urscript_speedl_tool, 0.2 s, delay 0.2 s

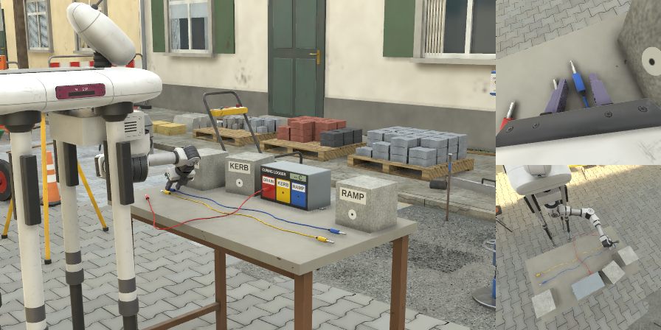R -322 621 2556, -41 71 57, 81 0 58, 39. Base. Camera 1440, 0 20 98, 100 1 0

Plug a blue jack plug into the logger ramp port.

speedl(in_tool([-0.003, -0.003, 0.003, 0.00, 0.00, 0.00]), a=5)
rq_move(255)
set_base([0.000, 0.000, 0.00])
